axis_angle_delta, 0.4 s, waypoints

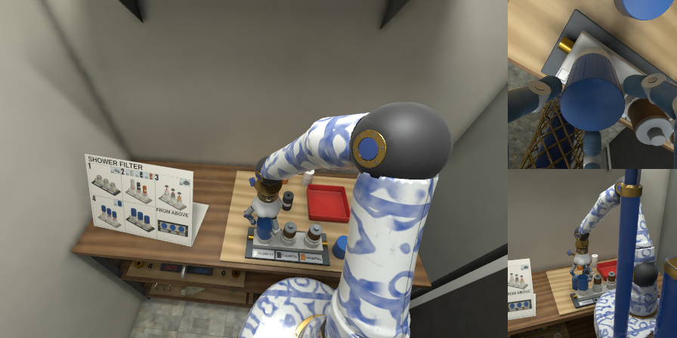R 395 148 161, 0 0 -100, 6 -100 -1, 61, tips 0 -38 147, 34 19 147, -34 20 147. Base. Head 5 47. Camera 20 157 821, 68 5 -73, 8 -100 0

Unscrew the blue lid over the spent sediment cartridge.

position: 0.0 0.0 -0.3; rotation: 0.05 -0.74 0.67 0.3; gripper: 3.8; thumb: 0.0 1.2 -0.3; index: -1.5 -0.9 -0.4; middle: 1.4 -0.8 -0.4
base: 0.0 0.0 0.0
